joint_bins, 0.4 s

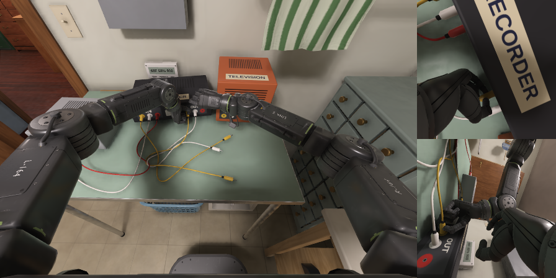R joints 65 27 -75 76 -32 19 40, 650 41 141, 79 48 -38, -36 87 35, 13, tips 14 21 90, 14 58 91, 5 37 62, -8 34 55, -18 33 50. L joints 79 23 -92 59 87 -58 152, 682 87 36, 45 -71 -54, 14 -53 83, 1, tips 10 -30 89, 15 -49 92, 6 -38 53, -9 -36 47, -18 -35 43. Torso joints 740. Base. Head 0 50. Camera 127 0 528, 64 0 -77, 0 -100 0

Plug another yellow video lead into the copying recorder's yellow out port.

128 129 127 131 128 126 129 44 128 128 128 128 128 128 128 128 128 128 128 128 128 128 128 128 132 127 137 125 128 134 18 126 135 130 127 120 131 128 128 128 128 128 128 128 128 128 128 128 128 128 128 128
